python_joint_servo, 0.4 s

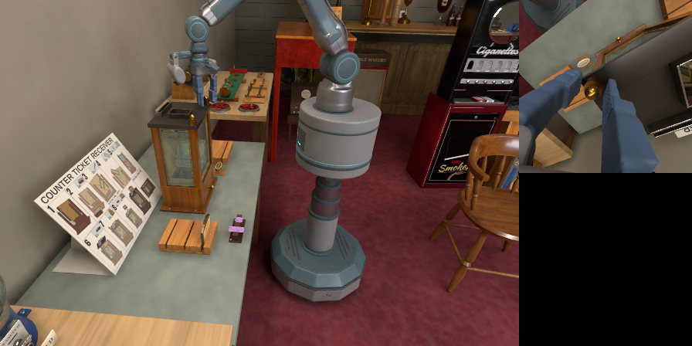R joints -14 29 98 0 53 69, 572 134 362, 0 0 -100, 81 58 0, 35. Torso joints 243. Base. Camera 432 1265 743, -6 -85 -52, -100 6 2
arm.servo_j([-0.246, 0.504, 1.712, -0.006, 0.919, 1.199])
arm.gripper.move(0.035)
torso.move(0.243)
base.move(0.000, 0.000, 0.000)

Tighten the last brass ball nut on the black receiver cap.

arm.servo_j([-0.262, 0.481, 1.750, -0.003, 0.901, 0.298])
